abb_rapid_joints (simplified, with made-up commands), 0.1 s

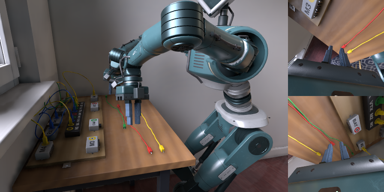R joints 95 18 -102 87 80 -92 -15, 517 -98 866, 18 -29 -94, 97 -7 21, 23. L joints 113 44 -122 118 92 -88 20, 389 250 868, -4 33 -94, -76 -63 -19, 23. Torso joints 314. Base. Camera 342 861 1155, 2 -95 -30, -100 -2 0
T_ROB_R: MoveAbsJ [95.3,17.8,-102.1,87.0,79.6,-91.7,-14.9], v10, fine, tool0;
T_ROB_R: g_MoveTo 22.8;
T_ROB_L: MoveAbsJ [112.5,44.2,-121.9,117.5,92.2,-87.9,19.7], v10, fine, tool0;
T_ROB_L: g_MoveTo 22.8;
Set_torso [313.7];
Set_base [0.0,0.0,0.0];

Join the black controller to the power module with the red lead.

T_ROB_R: MoveAbsJ [95.0,18.5,-105.6,89.2,78.1,-93.5,-20.3], v200, fine, tool0;
T_ROB_L: MoveAbsJ [110.9,40.9,-124.3,119.5,93.1,-88.8,18.0], v200, fine, tool0;
Set_base [-0.1,0.0,0.0];
